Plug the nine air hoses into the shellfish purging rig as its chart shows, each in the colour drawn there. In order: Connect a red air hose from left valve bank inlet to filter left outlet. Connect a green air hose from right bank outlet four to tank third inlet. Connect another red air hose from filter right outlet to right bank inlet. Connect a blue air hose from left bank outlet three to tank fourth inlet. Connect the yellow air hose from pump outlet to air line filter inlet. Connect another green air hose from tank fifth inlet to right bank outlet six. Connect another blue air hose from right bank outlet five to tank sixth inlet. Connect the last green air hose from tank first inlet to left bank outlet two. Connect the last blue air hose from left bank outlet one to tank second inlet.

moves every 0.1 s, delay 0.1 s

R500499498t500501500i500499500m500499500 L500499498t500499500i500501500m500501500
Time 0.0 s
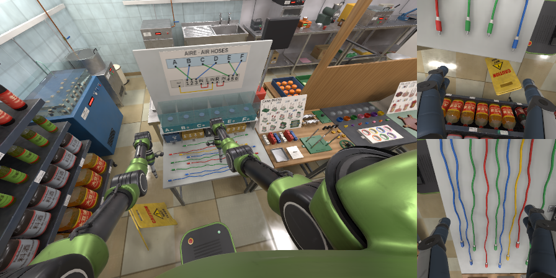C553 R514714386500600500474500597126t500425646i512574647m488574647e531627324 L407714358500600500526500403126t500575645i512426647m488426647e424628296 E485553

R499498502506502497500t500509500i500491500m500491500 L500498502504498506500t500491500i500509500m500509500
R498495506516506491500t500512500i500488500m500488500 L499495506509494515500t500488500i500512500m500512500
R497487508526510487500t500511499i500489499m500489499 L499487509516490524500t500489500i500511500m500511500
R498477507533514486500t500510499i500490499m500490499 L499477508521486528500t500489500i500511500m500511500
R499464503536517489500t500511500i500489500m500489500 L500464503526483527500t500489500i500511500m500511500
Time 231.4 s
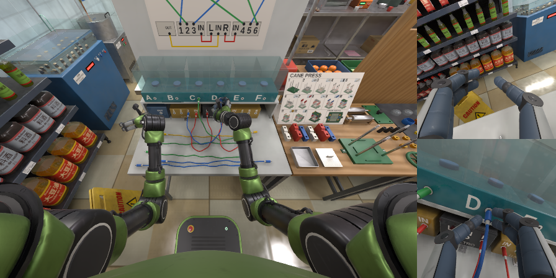C555 R514626406499519598591459509016t500484645i512517647m488516647e546648280 L393631371407534510524538589026t500522645i512480646m488479646e442650276 E500555

hold
R500500499
hold
hold
Rt500513498i500503500m500485495
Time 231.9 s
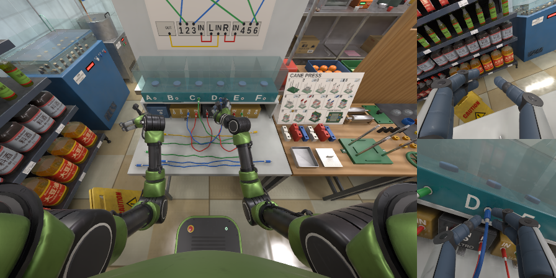C555 R514626406500514599591458506017t500483645i512517647m488516647e546650276 L393631371407534510524538589026t500522645i512480646m488479646e442650276 E500555

hold
hold
Rt500509498m500487495
Rt500513496m500481491
Rm500480489
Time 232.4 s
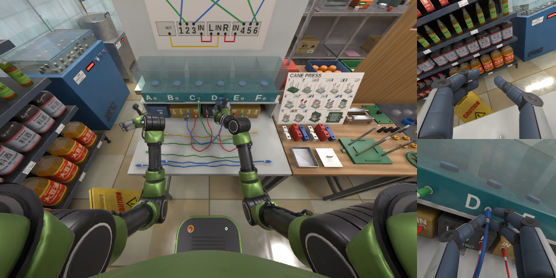C555 R514626406500514599591458506006t500491645i512519647m488509645e546650276 L393631371407534510524538589026t500522645i512480646m488479646e442650276 E500555

hold
hold
hold
R500495501492502500500
R500492502485503501500
R500491503485502506500
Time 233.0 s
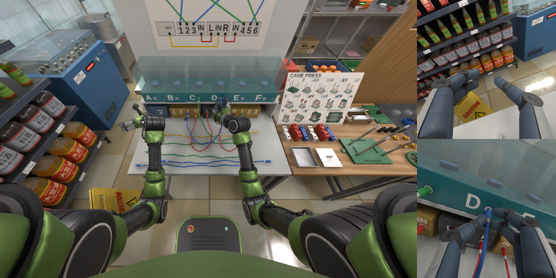C555 R514626406501518598591458507005t500492645i512520647m488509645e546650277 L393631372407534510524538589026t500522645i512480646m488479646e442650276 E500555

R501495505491501510500
R501499509497500504500
R501501513499500495500
R501502519500500492500
R502502525
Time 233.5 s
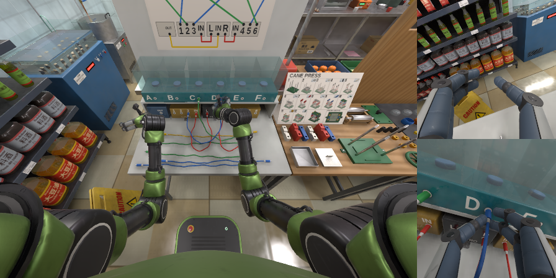C555 R514625408501529596592462510005t500493645i512520647m488509645e545647284 L393631372407534511524538589026t500522645i512480646m488479646e442650277 E500555

R502502522
hold
R503500512
R502498504
R502498498
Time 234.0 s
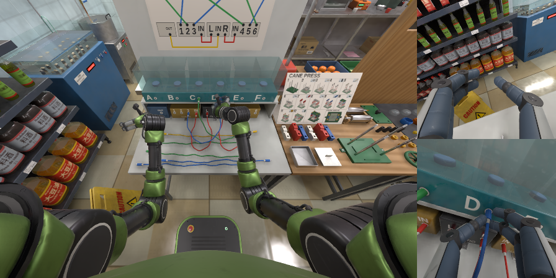C555 R514625410502530595591460511005t500492645i512520647m488509644e544646287 L393631372407534511524538589026t500522645i512480646m488479646e442650278 E500555

R501497494
R501497494
hold
hold
hold
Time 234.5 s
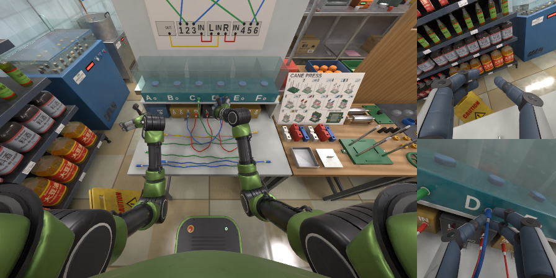C555 R514625406502529596591459510005t500492646i512520647m488509645e544647283 L393631371407534510524538589026t500522645i512480646m488479646e442650276 E500555

hold
hold
R501498500t500496499i500496500m500505501 L502498499
R501498502t500483499i500501500m500515502 L504497499
Rt500481499i500502500m500517502 L507496499
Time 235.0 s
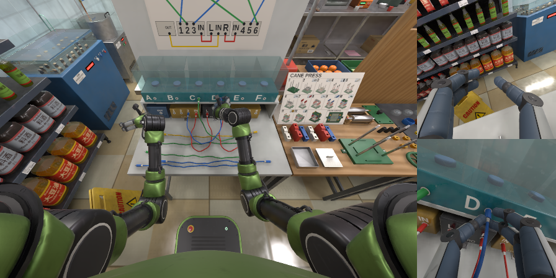C555 R514625407502529596591459510007t500490645i512518647m488510645e545647283 L393631371407534510524538589026t500522645i512480646m488479646e442650276 E500555

R500499501t500487500m500511501 L509496500
R500498498t500498500m500502500 L511496502
R500496494 L513497502
R500491487t500503501m500498500 L516498503
R500487479 L518499503
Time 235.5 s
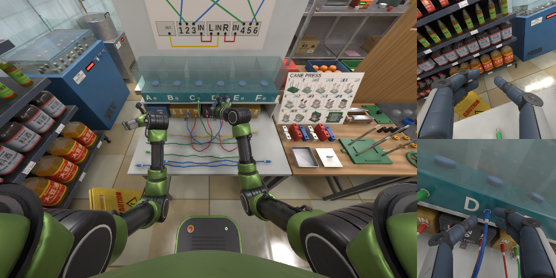C555 R514624406502529596591459510028t500476645i512521647m488522647e544647284 L398630372407534510524538589026t500522645i512480646m488479646e443649277 E500555

R500486469500502500500t500501500 L520500504
R500489461500505500500 L522502504
R500492450500508500500 L522504505
R500494442500510500500 L523505505
R504495445500514500500 L522506506
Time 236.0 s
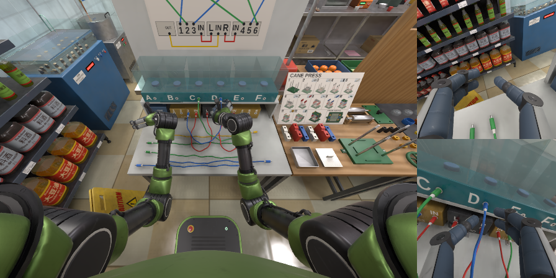C555 R514619392508529595591459505026t500478645i512521647m488521647e544649276 L406631374407534510524538589026t500522645i512480646m488479646e445649279 E500555

R509497455500517501500 L523507506
R516501473500521501500 L522509506
R523506487500522501500 L522510506
R530511497499523501500 L521511506
R535515499499524501500 L520512505
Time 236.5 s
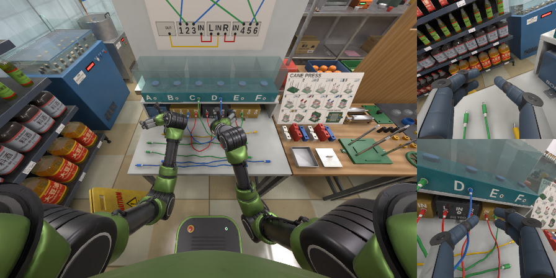C555 R520620377532529590590460481026t500478645i512521647m488521647e545652264 L416635377407534510524538589026t500522645i512480646m488479646e448648280 E500555

R538518500500524501500 L519513504
R541521500500524501500 L518514504
R543524501500523501500 L518515504
R545526502499523501500 L517516504
R545529503499523501500 L516517504
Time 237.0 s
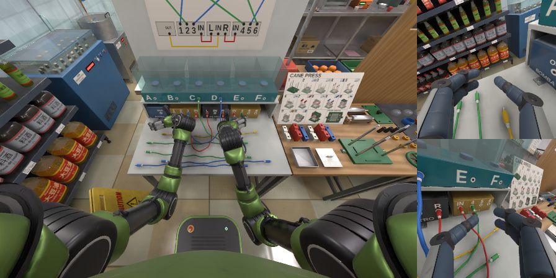C555 R537628378561531573579462451026t500478645i512521647m488521647e546653263 L424641380407534510524538589026t500522645i512480646m488479646e451648281 E500555

R544530505499524501500 L514518503
R543530506500524501500 L512518502
R541530508500523501500 L509517501
R538530510500523500500 L507515500
R533529512499523501500 L505513500
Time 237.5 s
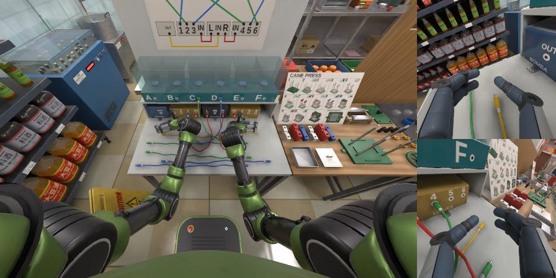C555 R557642380581533548558462428026t500478645i512521647m488521647e546652265 L429648381407534510524538589026t500522645i512480646m488479646e452648281 E500555

R528527513499522501500 L504511500
R522523514500521501500 L503509500
R516518512500517500500 L503507499
R509511509500512500500 L502505499
R504506504
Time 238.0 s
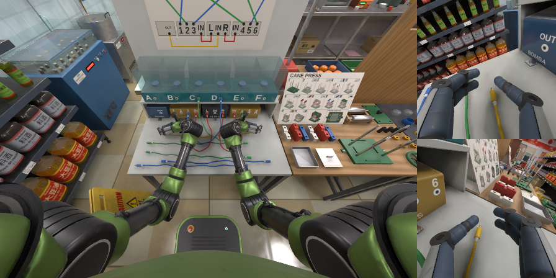C555 R567652385592534521534462414026t500478645i512521647m488521647e544649276 L431653381407534510524538589026t500522645i512480646m488479646e452648280 E500555

hold
R501500499
hold
hold
hold
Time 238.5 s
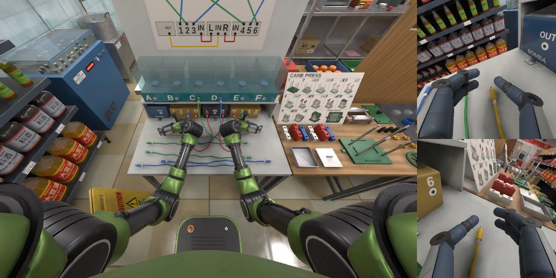C555 R568653386592534518531462413026t500478645i512521647m488521647e544648279 L431654381407534510524538589026t500522645i512480646m488479646e452648280 E500555

R498506499t500504500i500496500m500495500 L502506499t500496500i500504500m500504500
R496513498t500504499i500497499m500496499 L504512499t500497499i500503499m500502499
R495519498t500513496i500490497m500489497 L505518499t500488496i500510497m500510497
R495519498t500502499i500498499m500497499 L504519499t500498500i500502500m500502500
R496517499t500510496i500491497m500491497 L503518498t500490497i500508498m500508498
R497515499t500496502i500503501m500502501 L502515498t500504502i500497502m500498502
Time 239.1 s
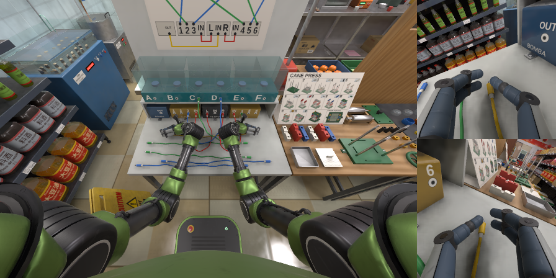C555 R567659385592534518531462413010t500486643i512514645m488514645e544649278 L432659381407534510524538589011t500514643i512486645m488486645e452648279 E500555

R499513499t500503500i500497500m500497500 L501513499t500504502
R500511499t500493503i500505502m500505502 L500511499
R500507499t500494503
R500504499t500493503m500504501 L500504499
Rt500493503
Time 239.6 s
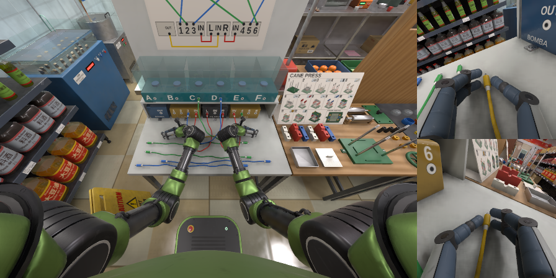C555 R566664386592534518531462413012t500486644i512515646m488514646e544649278 L432664381406534511524538589015t500516645i512484647m488484647e452648279 E500555

Rt500493502 Lt500502501
Rt500492502 Lt500503501
Rt500491502 Lt500502501i500497500m500510499
Lt500490500m500517494
Rt500490502 Lt500482495
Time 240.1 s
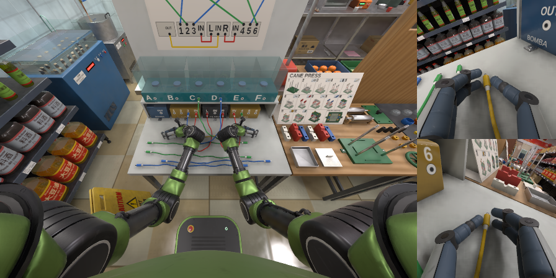C555 R566664386592534518531463413014t500485645i512517646m488516646e544649278 L433664382407534511524537590014t500516645i512483647m488486647e452648279 E500555

Lm500515492
Rt500489503 Lm500519491
Rt500489503 Lt500488495m500521490
Rt500488503
Rt500488503 Lt500489495
Rt500488503
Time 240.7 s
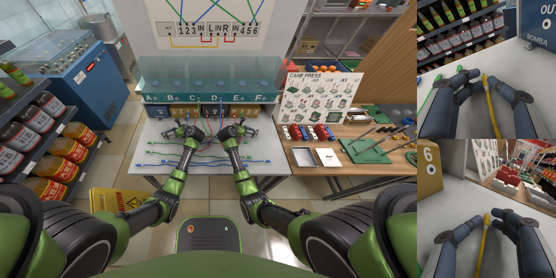C555 R566663386592534518531463413016t500484645i512517646m488516646e544649278 L433664382406534511524538589008t500510645i512481647m488489646e453648279 E500555

Rt500488503
Rt500488503
Rt500487503
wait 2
Rt500501500i500503500m500483494
Rt500520494
hold
R500504498499500501500m500484493
Rt500513495m500481491
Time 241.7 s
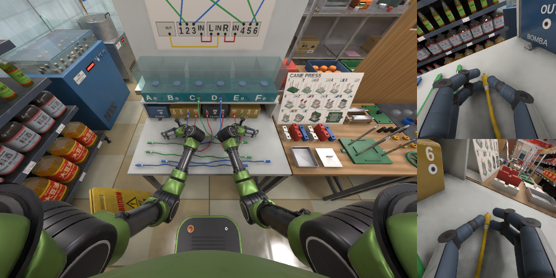C555 R566664386592534519531462413008t500490645i512519646m488511645e544649278 L433664382406534510524538589008t500510645i512481647m488489646e453648279 E500555

R501503498
hold
Rt500512495
hold
hold
R501496497 L499496497
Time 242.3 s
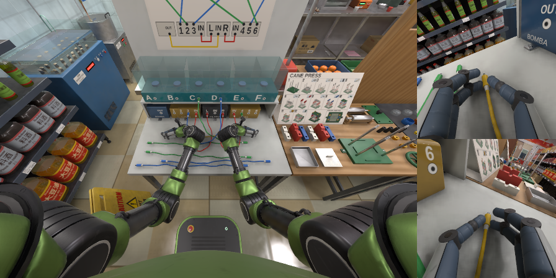C555 R566664386592534519532462413008t500490645i512519646m488511645e544649278 L433664382406534511524538589008t500510645i512481647m488489646e453648279 E500555

R501489495 L499490496
R501482490 L499483491
R500476483 L500477486
R499473470 L500474474
R499471458 L500472464
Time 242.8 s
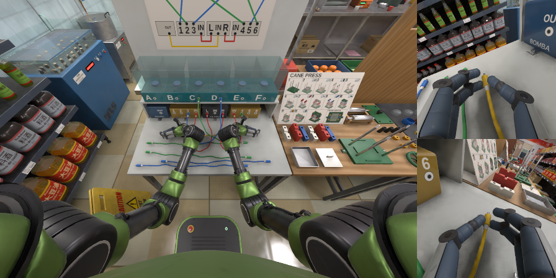C555 R566658382592535519532462413008t500490645i512519646m488511645e544650275 L432658378407534511524538589008t500510645i512481647m488489646e452649277 E500555

R500476447500501499500 L500476453
R500482441500502499500 L500481446500501500500
R500489437500503499500 L500487442
R499493437500504500500 L500491440500502500500
R499495439500504500500 L500494443
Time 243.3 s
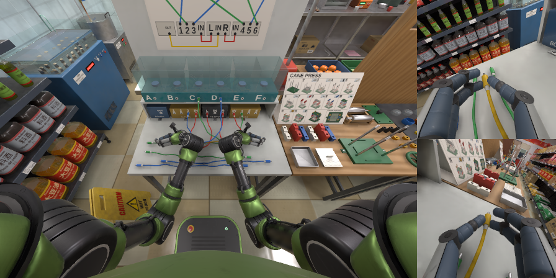C555 R566650359592534517531462413008t500490645i512520646m488510645e548653260 L433650358407535512526538589008t500510645i512481647m488489646e448653263 E500555

R499496444 L500496448500501501500
R500497455500503500500 L500497460500501501500
R500498468 L500498471
R500499483 L500499484
hold
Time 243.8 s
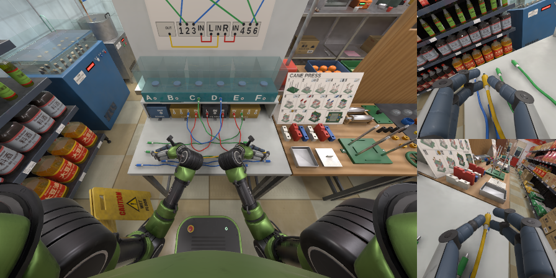C555 R566648339593535514527462411008t500490645i512520646m488510645e554654244 L433648340407534515528538588008t500510645i512481647m488489646e440654246 E500555

hold
L500499499
hold
R500499498
hold
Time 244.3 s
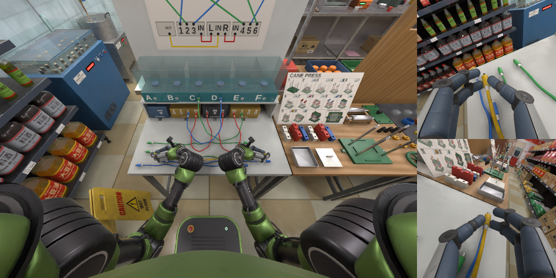C555 R566648339593535514527462411008t500490645i512520646m488510645e554654244 L433648339407534514527538588008t500510645i512481647m488489646e440654246 E500555

L500500499
hold
R499499500 L500499499
R496496502500497500500 L499496502500503500500
R492491506500494499500 L499491506500506500500
R485485512500488499500 L497485511500512500500
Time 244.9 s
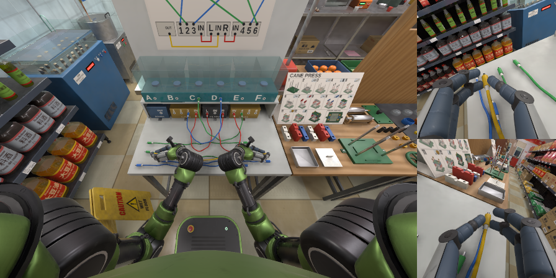C555 R565647339593534516529462412008t500490645i512520646m488510645e554654244 L433647340407534517530538587008t500510645i512481647m488489646e440654245 E500555

R478479517500484500500 L496480516500517500500
R472477521500480500500 L494478520500520500500
R468476523500478500500 L494478523500522500500
R465479525500477500500 L494480525500523500500
R463482526500476500500 L493483527500523500500
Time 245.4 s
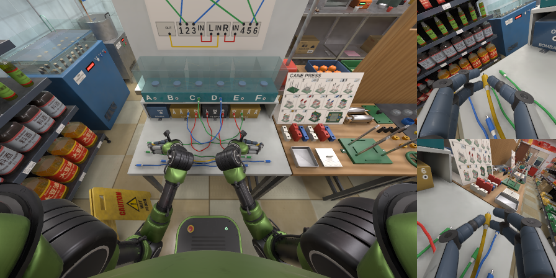C555 R554639348586534538549462422008t500490645i512520646m488510645e553654247 L431640348414535538550539577008t500510645i512481647m488489646e440654243 E500555

R461486527500476500500 L493486528500523501500
R459489527500476500500 L493489529501523501500
R459492527500477500500 L493492529501524500500
R459494528500477500500 L492495529500524500500
R459497529500477500500 L492497529500523500500
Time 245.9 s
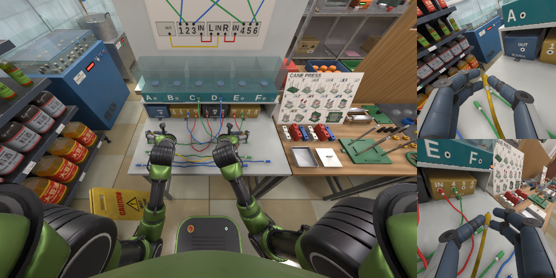C555 R537634360568534565573461444008t500490645i512520646m488510645e550654252 L428635361432534565573539556008t500510645i512481647m488489646e441654243 E500555

R460499530500477500500 L492500530500523500500
R461502530499477500500 L493503531500523500500
R463504531500476500500 L492506531500524500500
R465506531500476500500 L493508530500524500500
R467507532500476500500 L493509530501524500500
